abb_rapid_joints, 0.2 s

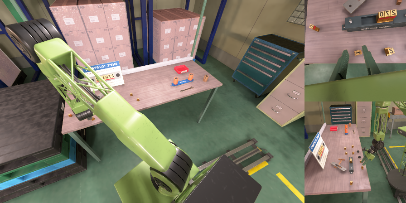R joints -18 54 126 -155 36 -1, 803 180 64, 59 -7 -81, -11 -99 0, 38. Torso joints 816. Base. Camera 1 145 886, 53 -42 -73, -62 -78 0
MoveAbsJ [-18.1,53.6,125.9,-155.2,35.6,-0.5], vmax, fine, tool0;
g_MoveTo 37.9;
Set_torso [815.6];
Set_base [0.0,0.0,0.0];

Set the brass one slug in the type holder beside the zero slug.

MoveAbsJ [-18.0,53.7,125.8,-155.2,35.5,-0.5], vmax, fine, tool0;
Set_base [-5.1,-13.7,1.1];
